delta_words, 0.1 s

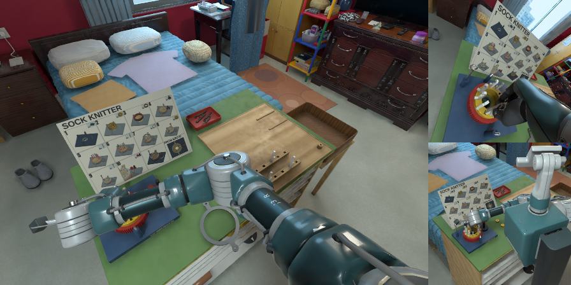R -294 611 278, 2 100 4, -12 -4 99, 0, tips 15 36 124, 16 57 126, 7 44 67, -10 41 59, -22 41 54. Base. Head -20 47. Camera 745, 0 73 68, 100 0 0

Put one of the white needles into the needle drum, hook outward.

R down 4 tipaway 1t500506499i501494498m500500500r500500500l500500500 B500500500
